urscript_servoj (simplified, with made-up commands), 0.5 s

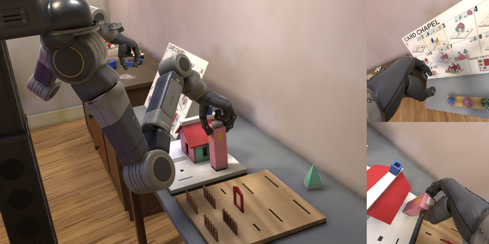R joints 29 26 -66 114 0 -95 41, 444 -76 132, 0 -1 -100, 100 1 0, 36, tips 15 22 124, 24 72 125, 6 73 125, -10 43 56, -22 42 51. L joints 107 46 -61 120 48 -94 10, 333 471 223, 0 1 -100, -91 -42 0, 28, tips 15 -25 124, 24 -68 125, 6 -68 125, -10 -40 66, -21 -39 59. Torso joints 617. Base. Camera -2 -1113 635, 29 88 -39, 93 -35 -9
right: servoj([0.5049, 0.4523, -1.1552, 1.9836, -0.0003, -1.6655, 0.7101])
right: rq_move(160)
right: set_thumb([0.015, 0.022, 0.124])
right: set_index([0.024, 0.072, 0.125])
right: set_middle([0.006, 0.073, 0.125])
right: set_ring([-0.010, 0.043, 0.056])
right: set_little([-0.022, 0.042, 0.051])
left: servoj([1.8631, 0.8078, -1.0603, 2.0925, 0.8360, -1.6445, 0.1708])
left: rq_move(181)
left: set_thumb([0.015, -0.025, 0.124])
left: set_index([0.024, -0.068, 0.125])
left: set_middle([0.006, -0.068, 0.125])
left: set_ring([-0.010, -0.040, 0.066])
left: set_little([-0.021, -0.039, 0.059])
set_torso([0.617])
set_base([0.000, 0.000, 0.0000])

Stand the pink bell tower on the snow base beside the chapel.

right: servoj([0.5186, 0.4343, -1.1659, 1.9755, -0.0133, -1.6431, 0.7029])
right: rq_move(199)
right: set_thumb([0.016, 0.031, 0.123])
right: set_index([0.024, 0.068, 0.125])
right: set_middle([0.006, 0.069, 0.124])
right: set_ring([-0.011, 0.043, 0.056])
left: rq_move(182)
left: set_thumb([0.015, -0.026, 0.124])
set_base([0.000, 0.000, 0.0001])
